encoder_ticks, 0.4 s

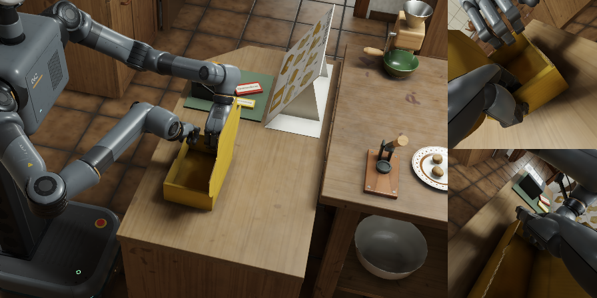R joints 59 54 -57 116 81 -59 -18, 526 -18 911, 13 -5 -99, 10 99 -3, 0, tips 67 95 79, 27 81 105, 6 85 111, -16 79 105. L joints 41 29 -23 86 75 -87 -57, 602 101 848, 6 -3 -100, 4 100 -3, 3, tips 18 -41 119, 25 -61 123, 6 -61 123, -14 -62 121. Torso joints 595. Base. Camera 861 -1195 2179, -12 69 -72, 98 21 4
2718,2666,1398,3367,2972,1372,1848,0,67,95,79,27,81,105,6,85,111,-16,79,105,2509,2378,1787,3025,2902,1053,1404,3,18,-41,119,25,-61,123,6,-61,123,-14,-62,121,595,0,0,2048

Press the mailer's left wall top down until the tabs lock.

2740,2602,1373,3319,2941,1371,1868,0,66,96,78,27,82,105,6,84,111,-16,79,105,2512,2375,1781,3018,2898,1052,1406,0,20,-57,112,24,-51,120,6,-56,121,-14,-57,119,595,0,0,2048
